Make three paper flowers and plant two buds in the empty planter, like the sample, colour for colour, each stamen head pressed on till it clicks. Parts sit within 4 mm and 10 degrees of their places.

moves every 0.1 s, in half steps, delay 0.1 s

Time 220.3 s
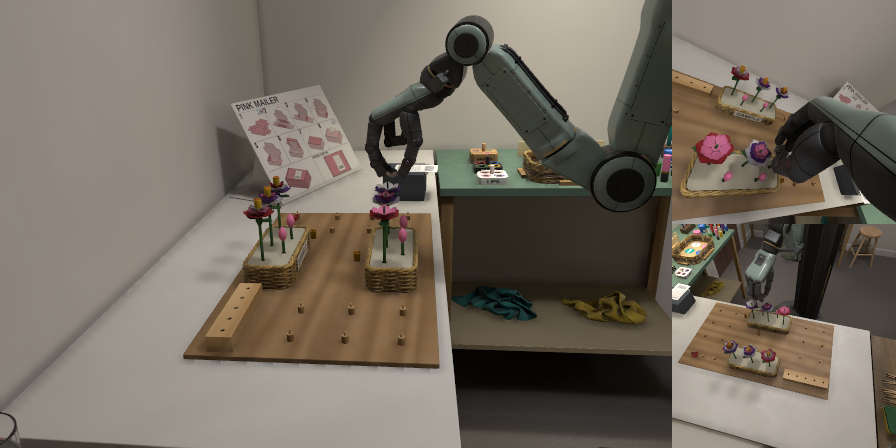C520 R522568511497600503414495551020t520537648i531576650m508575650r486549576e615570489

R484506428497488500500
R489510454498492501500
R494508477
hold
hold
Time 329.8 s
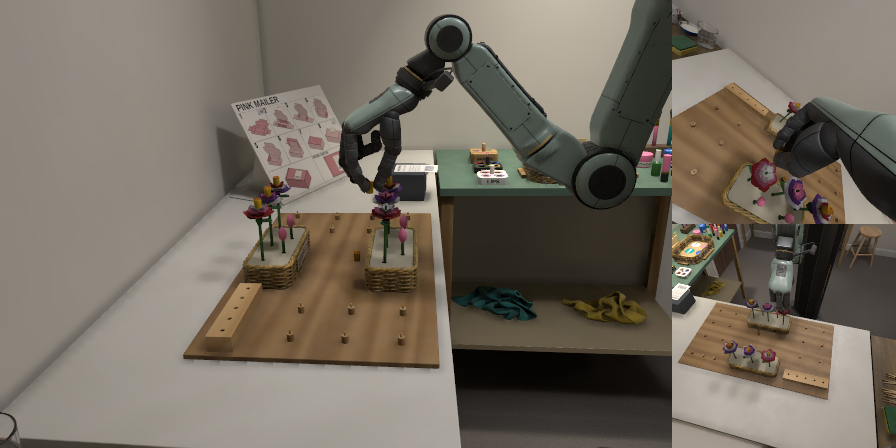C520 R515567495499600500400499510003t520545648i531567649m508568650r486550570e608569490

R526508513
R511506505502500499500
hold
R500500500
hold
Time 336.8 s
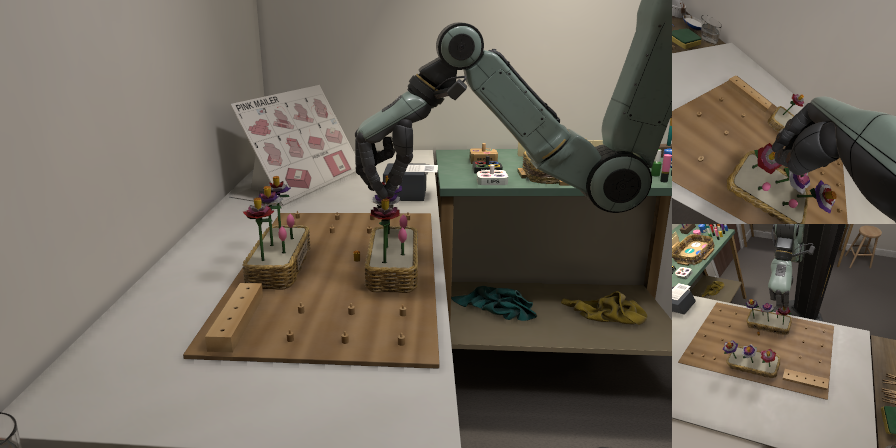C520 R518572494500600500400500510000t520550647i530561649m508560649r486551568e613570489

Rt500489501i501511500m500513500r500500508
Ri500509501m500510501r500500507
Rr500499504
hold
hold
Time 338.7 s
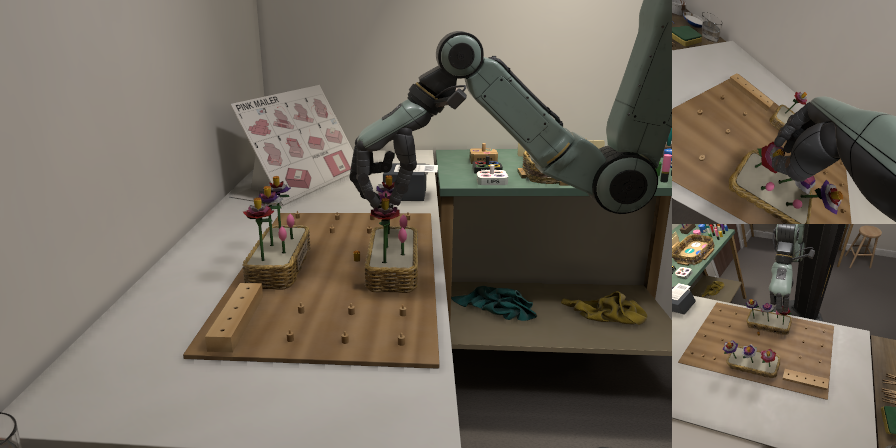C520 R518575494500600500400500510015t520539648i531573650m508573650r486548579e615571489

Ri500493499m500495499
Rt500504500i500493499m500495499
Rt500499500i500498500m500495500
R500500500501500502500
R498498501502500503500t500504499i499498499m500501500
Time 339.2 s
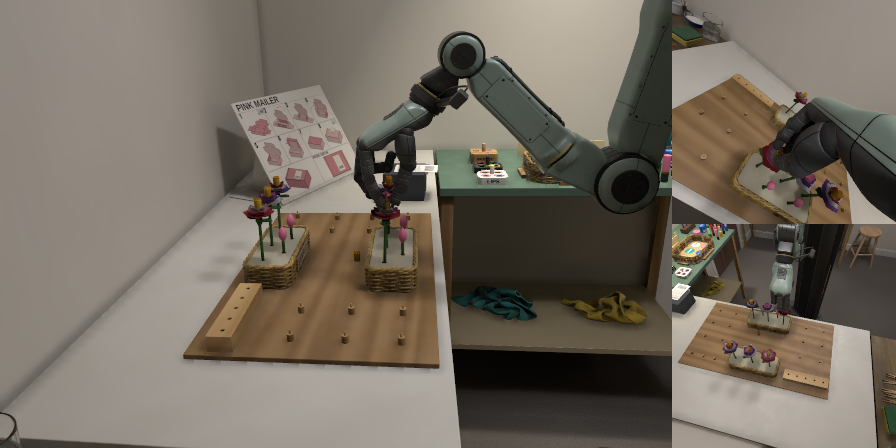C520 R518575493500600500400500510006t519541649i531566650m508566650r486548579e616571489

R497496502503500505500r500501498
R497494502503500505500r500501497
R497494502503500505500m500500499
Rm500498499r500500498
Rt501502499
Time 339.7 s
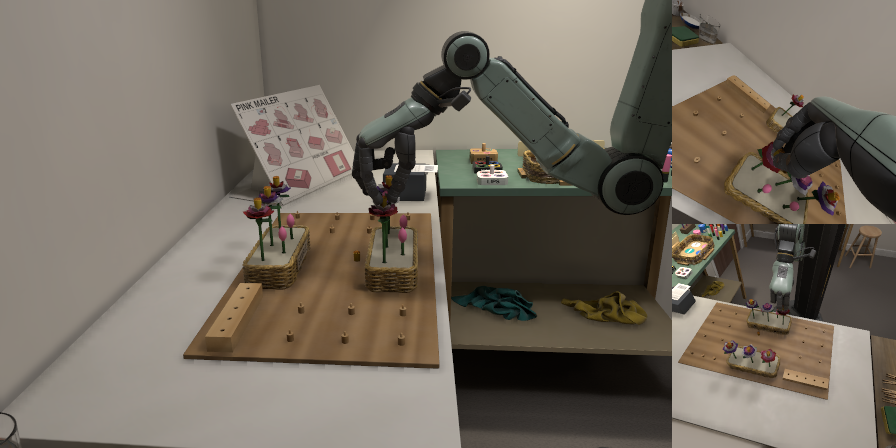C520 R517574494496600503401496510005t519543649i531567650m508569650r486549576e617571488

hold
hold
hold
hold
hold
R500502500500506500500
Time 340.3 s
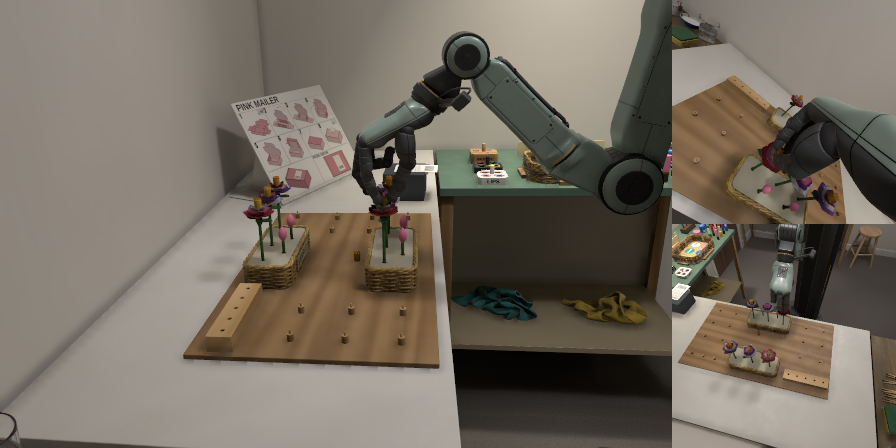C520 R517574494496600503401496510005t519542648i531567650m508568649r486549576e617571488

R500504500498512501500
R499506498498510501500
R500506500
hold
hold
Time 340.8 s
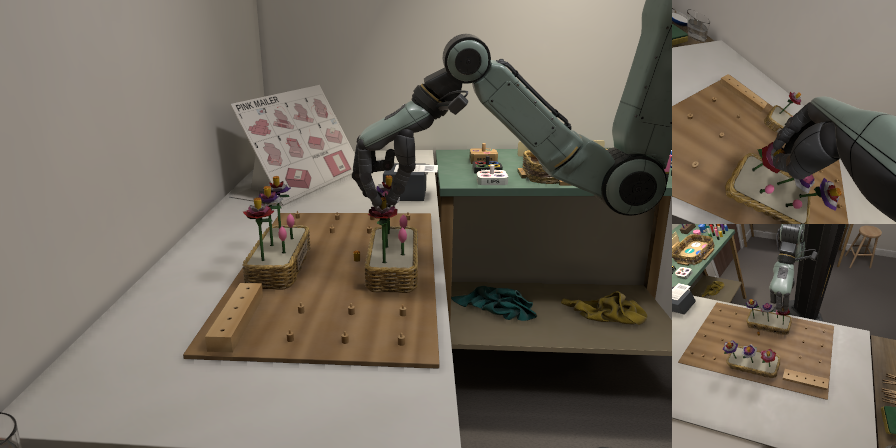C520 R517575494496600502401495516005t519542648i531567650m508568649r486549576e618571488

hold
R500502500t500501500i500499500m500499500
Rt500501500i500499500m500499500
R500500500t500499500i500501500m500501500
hold
Rt500499500i500502500m500502500
Rt500498500i500502500m500502500
Rt500495500i500506500m500506500
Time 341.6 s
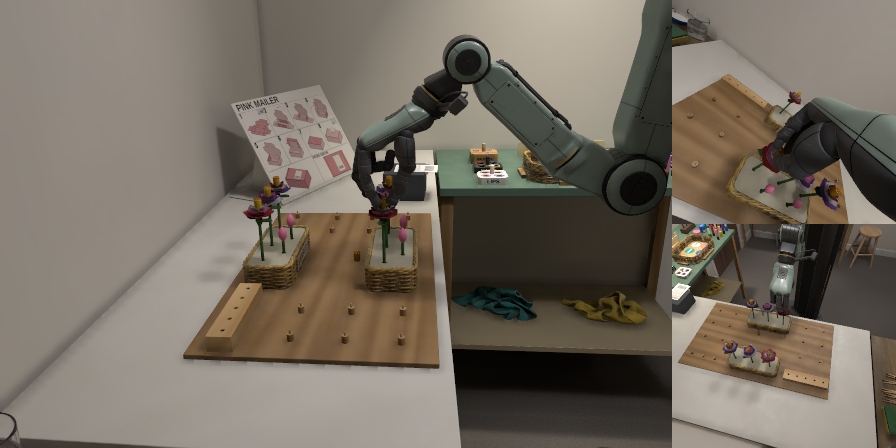C520 R517575494496600502401495516009t519541648i531568650m508569650r486549576e618571488

Ri500508500m500506500r500500502
Ri500506500r500500503
hold
R500490500r500500502
R500474500
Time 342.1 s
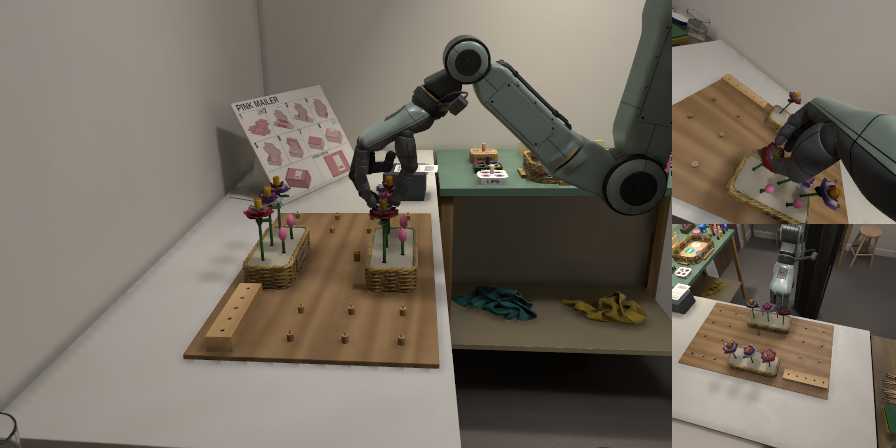C520 R517574494495600502401495516020t519537648i531576650m508575650r486549579e618571488

R498454501
R498434504
R497430510502494499500
R495436513502484499500
R493446517499476498500
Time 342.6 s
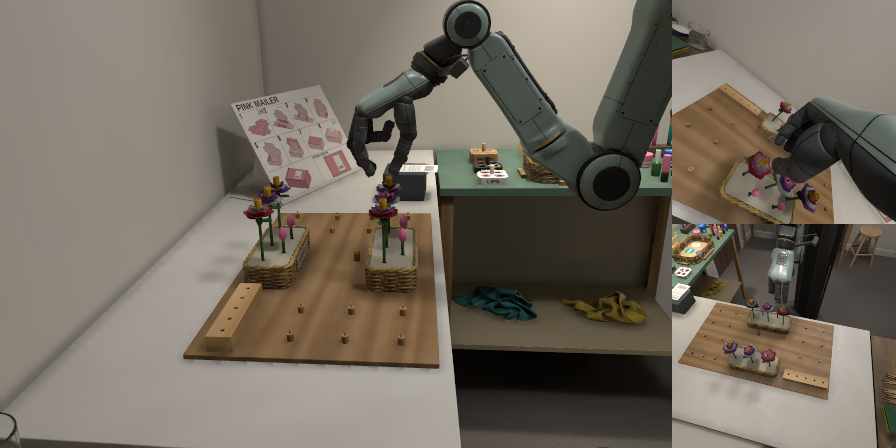C520 R516558496495600503401495510020t519536648i531576650m508575650r486549579e605568490

R490454524499470498500
R486462532500466497500
R484474540500464497500
R482490544500464497500
R483508546499464498500
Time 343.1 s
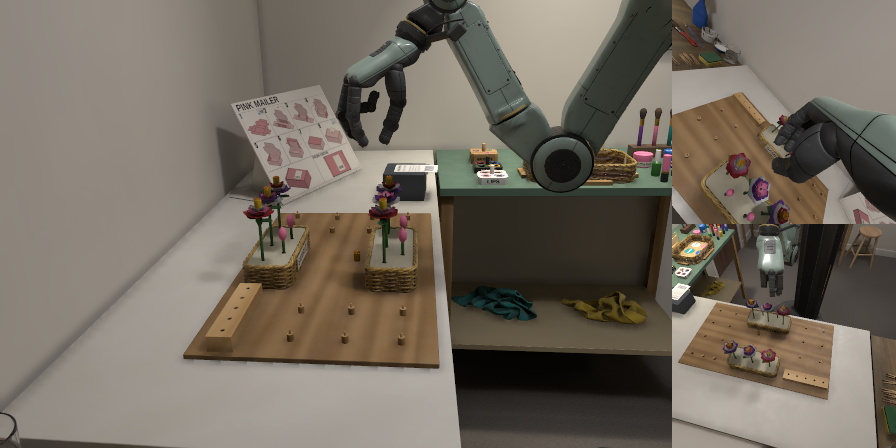C520 R512550505497600502402497478020t519536648i531576650m508575650r486549579e592562500

R484522543500466500500
R485532538500466500500
R487538531500464500500
R490542527500466500500
R491544526500466500500
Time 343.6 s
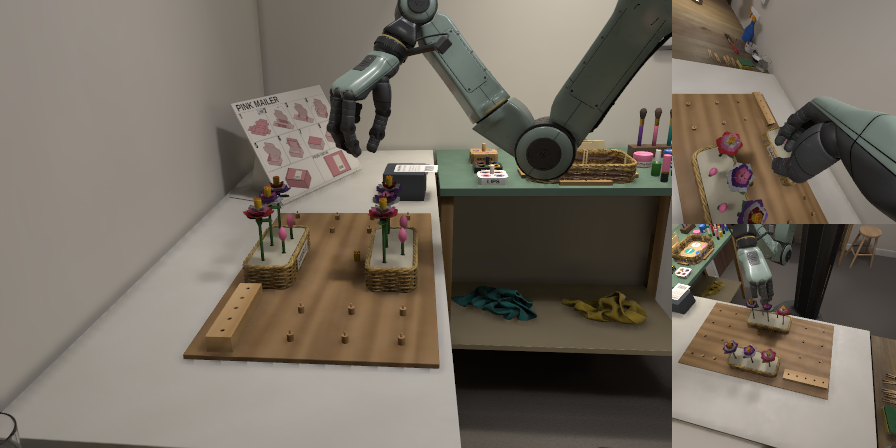C520 R509559515497600501416498446020t519536648i531576650m508575650r486549579e591560508

R492546523500466500500
R494548519500466497500
R493550515500464497500
R493550515500464500500
R495550513500466500500
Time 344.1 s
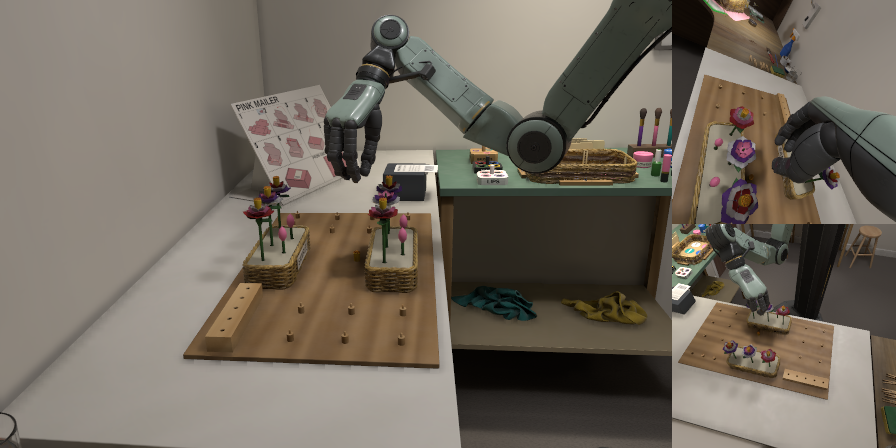C520 R507573520498600499439499421020t519536648i531576650m508575650r486549579e588558512

R497550510502466499500
R496548508502464499500
R497552507502464499500
R497560507502466499500
R497570507500476500500
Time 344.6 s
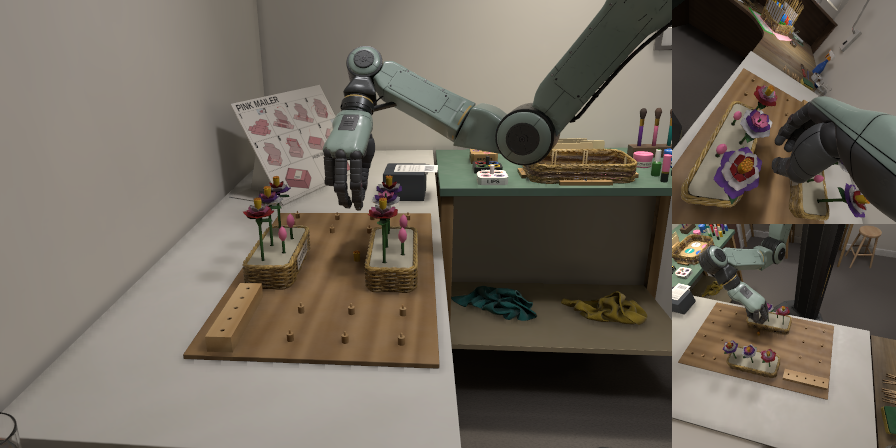C520 R506588522500600500469500405020t519536648i531576650m508575650r486549579e583554514

R497578507500490500500
R499574506
R500556503
R500532500
R502512499
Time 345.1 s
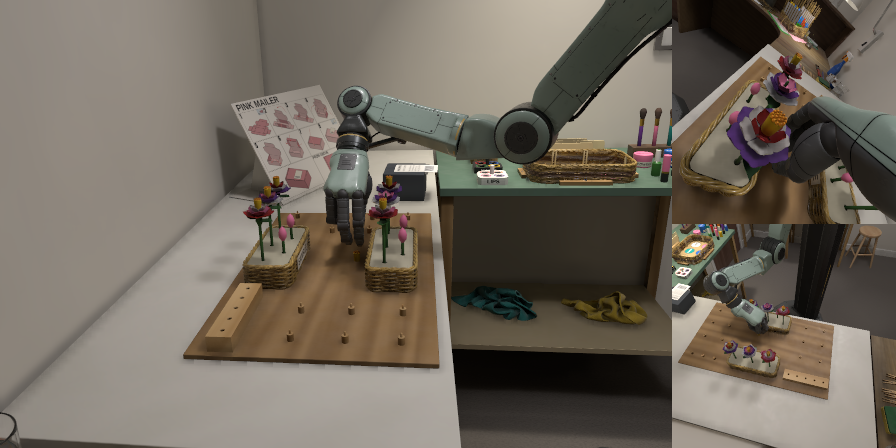C520 R505605523500600500473500404020t519536648i531576650m508575650r486549579e584555514

hold
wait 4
R500500500
hold
hold
R500516500
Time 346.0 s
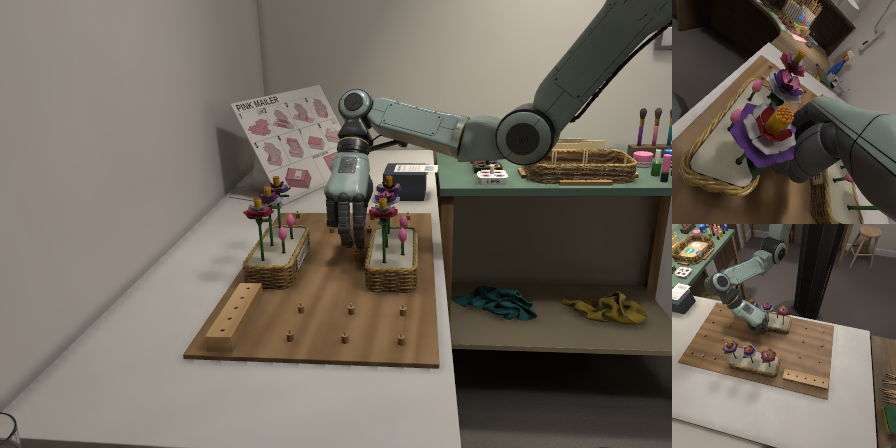C520 R505605523500600500473500404020t519536648i531576650m508575650r486549579e584555514

R500532500500498500500
R500534500
R498524501
R500512500
hold
